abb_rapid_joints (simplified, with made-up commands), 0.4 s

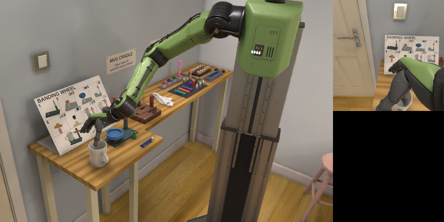R joints -27 53 91 -70 152, 296 -613 173, 44 -28 -85, -49 -87 3, 96, tips 15 -12 123, 21 101 126, 4 105 125, -13 106 122. Torso joints 923. Base. Camera 1201 57 892, -83 -30 -47, -37 93 5
MoveAbsJ [-27.0,53.0,91.0,-70.5,152.4], v10, fine, tool0;
g_MoveTo 96.0;
Set_thumb [14.9,-11.6,122.8];
Set_index [20.6,101.3,125.6];
Set_middle [4.1,105.4,125.0];
Set_ring [-12.6,105.8,121.6];
Set_torso [922.7];
Set_base [0.0,0.0,0.0];

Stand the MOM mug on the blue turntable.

MoveAbsJ [-38.0,59.3,90.2,-53.1,150.0], v200, fine, tool0;
Set_thumb [14.9,-12.0,122.9];
Set_index [21.2,104.9,124.1];
Set_middle [4.1,105.2,125.0];
Set_ring [-12.5,106.1,121.5];
